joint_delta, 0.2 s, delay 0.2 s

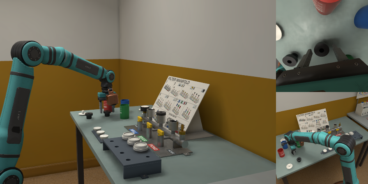R joints -38 11 100 0 69 121, 605 427 30, 0 0 -100, 99 12 0, 68. Camera 380 -1315 439, 24 96 -16, 97 -24 0

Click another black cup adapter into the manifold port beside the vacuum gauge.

R500500500500501500470
